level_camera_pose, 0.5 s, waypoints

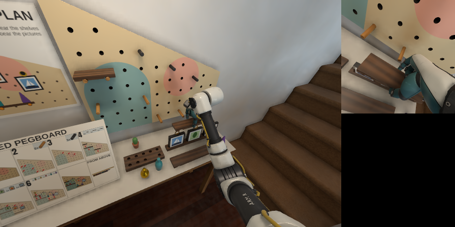R 131 456 524, 1 100 -9, -36 8 93, 35, tips 15 12 124, 15 79 125, 6 45 63, -10 43 56, -22 42 51. Base. Head -24 31. Camera 638, 3 61 79, 100 -5 0
R533614381501600491464508593035t500500500i500500500m500500500r500500500l500500500 B500500500 E500500

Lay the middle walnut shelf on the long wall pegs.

R510605387495600500459498591019t501523496i502478496m500499501 E499500
